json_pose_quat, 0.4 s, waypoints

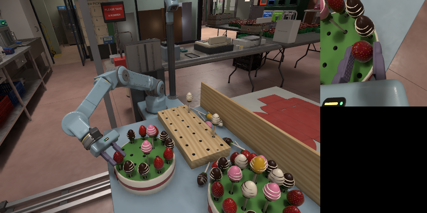R 701 -346 122, 70 51 -50, 60 -80 3, 34. Base. Camera 1153 -314 556, -83 26 -50, 34 94 -7
{"arm": {"position": [0.701, -0.346, 0.122], "rotation": [0.146, -0.819, -0.281, -0.479], "gripper": 0.034}, "base": [0.000, 0.000, 0.000]}

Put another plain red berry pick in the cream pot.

{"arm": {"position": [0.701, -0.346, 0.113], "rotation": [0.142, -0.819, -0.283, -0.478], "gripper": 0.033}}
